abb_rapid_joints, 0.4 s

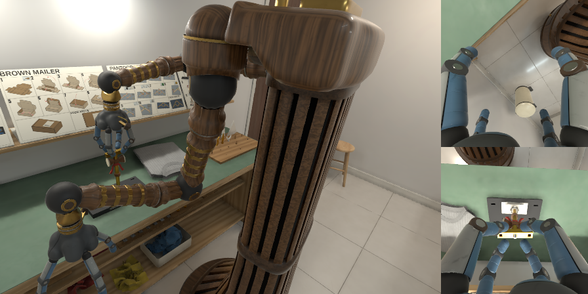R joints -1 86 -97 90 84 -83 54, 568 222 272, 3 0 -100, 79 61 2, 43, tips 0 -31 179, 31 0 179, 0 32 179, -32 0 179. L joints -46 21 114 123 -21 -113 12, 306 550 67, 0 0 -100, 0 -100 0, 195, tips 0 110 179, 110 0 179, 0 -110 179, -110 0 179. Torso joints 471. Base. Camera -283 774 791, 47 -76 -45, -82 -56 10
T_ROB_R: MoveAbsJ [-1.2,85.6,-96.9,89.7,83.8,-83.0,53.8], vmax, fine, tool0;
T_ROB_R: g_MoveTo 42.9;
T_ROB_R: Set_thumb [0.0,-31.0,178.5];
T_ROB_R: Set_index [30.8,0.0,178.6];
T_ROB_R: Set_middle [0.1,31.5,178.8];
T_ROB_R: Set_ring [-31.5,-0.1,178.9];
T_ROB_L: MoveAbsJ [-46.0,20.9,114.3,123.4,-20.6,-112.9,11.8], vmax, fine, tool0;
T_ROB_L: g_MoveTo 195.4;
T_ROB_L: Set_thumb [0.0,109.7,178.9];
T_ROB_L: Set_index [109.8,0.0,178.8];
T_ROB_L: Set_middle [0.0,-109.8,178.8];
T_ROB_L: Set_ring [-109.8,0.0,178.8];
Set_torso [471.5];
Set_base [0.0,0.0,0.0];

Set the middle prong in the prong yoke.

T_ROB_R: MoveAbsJ [6.0,88.1,-95.8,98.3,85.5,-84.4,54.7], vmax, fine, tool0;
T_ROB_R: Set_thumb [0.0,-30.5,178.6];
T_ROB_R: Set_index [31.0,0.0,178.7];
T_ROB_R: Set_middle [0.2,31.4,178.9];
T_ROB_R: Set_ring [-32.2,0.0,178.3];
T_ROB_L: MoveAbsJ [-46.1,20.9,114.4,123.5,-20.6,-113.0,11.8], vmax, fine, tool0;
Set_base [0.0,-0.1,0.0];
